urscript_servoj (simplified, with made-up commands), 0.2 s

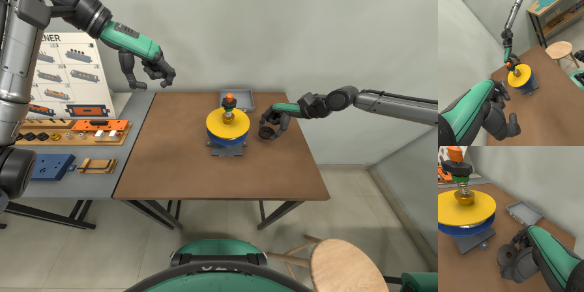R joints 99 67 -107 107 98 -34 15, 506 -170 871, -17 34 -93, 91 42 -1, 32, tips 15 14 124, 15 78 126, 6 44 67, -10 41 60, -21 41 54. L joints 64 39 -25 101 89 -102 -31, 485 161 1048, 0 0 -100, -19 98 0, 17, tips 17 -24 106, 17 -70 108, 6 -44 74, -10 -40 66, -21 -39 59. Torso joints 227. Base. Head 0 45. Camera 142 0 1269, 60 0 -80, 0 -100 0
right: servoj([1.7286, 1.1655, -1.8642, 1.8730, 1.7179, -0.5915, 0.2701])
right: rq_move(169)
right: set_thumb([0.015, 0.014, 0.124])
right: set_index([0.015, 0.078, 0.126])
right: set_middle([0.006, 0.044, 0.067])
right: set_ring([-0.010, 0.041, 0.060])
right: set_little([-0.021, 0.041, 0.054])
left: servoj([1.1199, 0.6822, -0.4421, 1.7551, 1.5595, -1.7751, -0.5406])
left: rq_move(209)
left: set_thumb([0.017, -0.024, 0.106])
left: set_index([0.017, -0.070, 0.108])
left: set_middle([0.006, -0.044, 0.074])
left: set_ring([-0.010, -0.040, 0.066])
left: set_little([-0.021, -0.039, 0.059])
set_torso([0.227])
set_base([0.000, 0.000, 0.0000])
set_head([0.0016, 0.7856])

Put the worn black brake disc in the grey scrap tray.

right: servoj([1.7198, 1.1215, -1.8520, 1.8247, 1.7352, -0.5947, 0.2613])
right: rq_move(208)
right: set_thumb([0.016, 0.019, 0.124])
right: set_index([0.016, 0.074, 0.125])
left: servoj([1.1200, 0.6821, -0.4424, 1.7527, 1.5593, -1.7750, -0.5424])
left: set_middle([0.006, -0.044, 0.073])
set_base([0.000, 0.000, 0.0002])
set_head([0.0014, 0.7845])
